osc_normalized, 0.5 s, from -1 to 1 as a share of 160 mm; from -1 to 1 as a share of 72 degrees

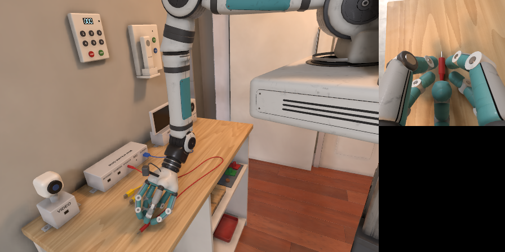R 409 346 27, -9 74 -67, 65 -46 -60, 26, tips 0 -23 147, 22 -7 146, 11 15 147, 13 -17 94, -18 -5 146. Base. Camera -38 570 512, 67 -63 -39, -71 -70 -9

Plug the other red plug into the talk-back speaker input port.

[-0.005, 0.044, -0.083, 0.041, 0.006, -0.002, 0.67, 0.000, 0.000, 0.000, 0.000, 0.000, 0.000, 0.000, 0.000, 0.000, 0.000, 0.000, 0.000, 0.000, 0.000, 0.000, 0.000, 0.000, 0.000]
